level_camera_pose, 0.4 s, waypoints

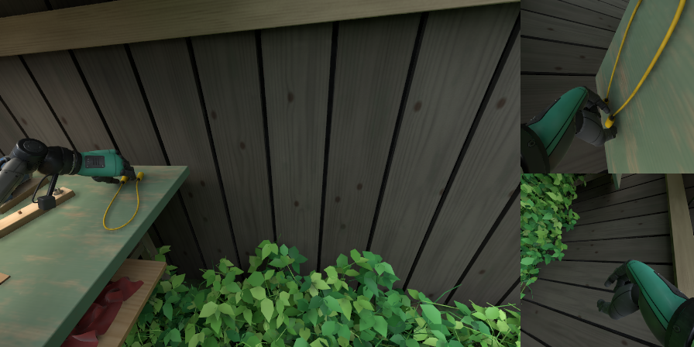R 498 223 244, 38 77 52, -81 1 58, 16, tips 15 25 124, 15 69 125, 6 43 74, -10 40 66, -22 39 60. L -437 346 564, -16 77 62, -97 0 -26, 17, tips 14 -25 124, 15 -69 125, 6 -44 75, -9 -40 67, -21 -39 60. Base. Head 17 15. Camera 359, -5 54 84, 100 9 0
R625556311538577552419501558016t500500500i500500500m500500500r500500500l500500500 L391587391484577562403500474017t500500500i500500500m500500500r500500500l500500500 B500500500 E500500

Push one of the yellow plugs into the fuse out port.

Ri500500499 L391587391484577562403500474012t501496500i500504500l500499500
